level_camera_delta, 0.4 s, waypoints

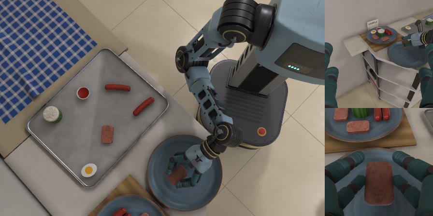R 49 1008 10, -65 55 -52, -63 0 78, 34, tips 19 -25 131, 19 25 131, -19 26 131, -19 -26 131. L 473 767 -63, -94 25 -22, -21 5 98, 112, tips 19 66 131, 19 -66 131, -19 -66 131, -19 66 131. Base. Camera 1104, 0 97 22, 100 0 0

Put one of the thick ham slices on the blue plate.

R573541468500494500501i500500500m500488498r500512497 L501500500 B500500500
